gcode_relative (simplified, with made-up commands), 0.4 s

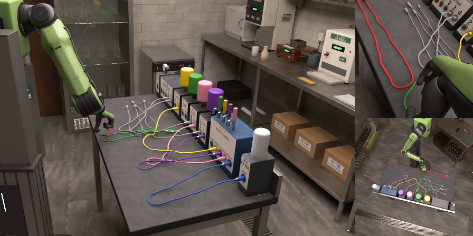R 273 -320 41, -8 13 -99, 78 -61 -14, 29, tips 16 17 107, 16 77 107, 6 44 74, -10 40 66. Base. Camera -1271 -583 845, 90 -6 -42, -5 -100 4

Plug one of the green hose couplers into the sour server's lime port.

G91 G1 X1.4 Y-2.6 Z52.9 A-1.8 B-1.2 C0.1 S28.7
